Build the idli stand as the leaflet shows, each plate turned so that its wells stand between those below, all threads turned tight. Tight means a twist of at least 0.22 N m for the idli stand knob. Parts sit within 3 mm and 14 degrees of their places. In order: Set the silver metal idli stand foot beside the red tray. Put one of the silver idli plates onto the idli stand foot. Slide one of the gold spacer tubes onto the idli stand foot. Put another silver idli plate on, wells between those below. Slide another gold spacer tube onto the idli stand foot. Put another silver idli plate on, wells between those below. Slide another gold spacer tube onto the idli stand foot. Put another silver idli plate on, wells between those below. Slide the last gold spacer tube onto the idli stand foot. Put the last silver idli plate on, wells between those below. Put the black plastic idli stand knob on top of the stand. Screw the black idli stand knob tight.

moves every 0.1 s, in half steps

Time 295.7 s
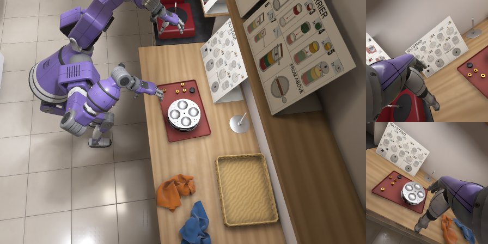C564 R477808430500600500599500513096t515488623i521606624m504606625r487607622e401796387 L503813536500600500401500487096t515512623i521394624m504394625r487393622e439795590

hold
B501499498
B503495493
B505490486
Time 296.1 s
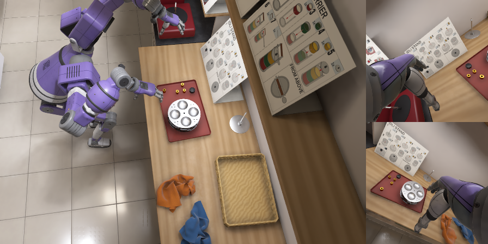C564 R477808428500600500599500512096t515488623i521606624m504606625r487607622e400796386 L504813534500600500401500488096t515512623i521394624m504394625r487393622e441795589

B507484479
B509480473
B512475467
B514472462
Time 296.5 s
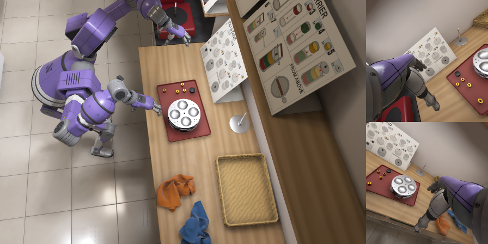C564 R475808409500600500600500503096t515488623i521606624m504606625r487607622e396796375 L512813512500600500400500497096t515512623i521394624m504394625r487393622e452795574

B515469458
B516466454
B516464451
B516463450
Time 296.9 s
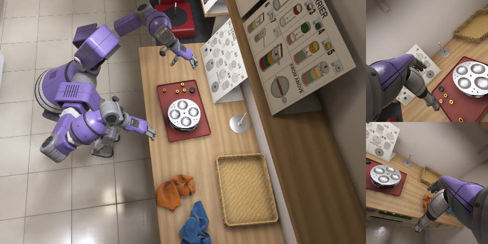C564 R469808379500600500599500489096t515488623i521606624m504606625r487607622e386796358 L520813476500600500401500511096t515512623i521394624m504394625r487393622e469795547

B517462450
B517463450
B516465452
B515467455
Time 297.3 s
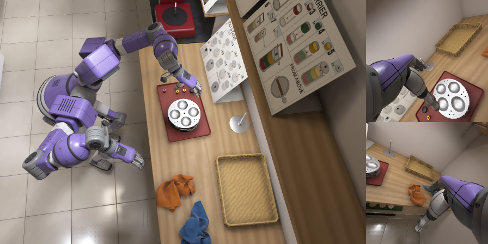C564 R458808349500600500597500474096t515488623i521606624m504606625r487607622e373796340 L523813437500600500403500526096t515512623i521394624m504394625r487393622e484795515

B514469458
B513472462
B512475467
B510481474
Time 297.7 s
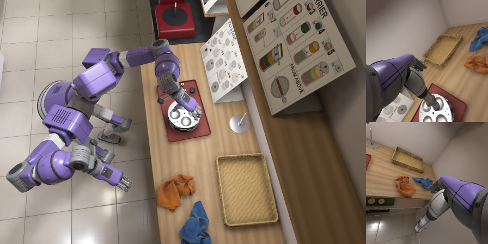C564 R447808328500600501593500463096t515488623i521606624m504606625r487607622e361796328 L522813408500600500407500537096t515512623i521394624m504394625r487393622e492795489

B507485479
B505490485
B503495493
hold
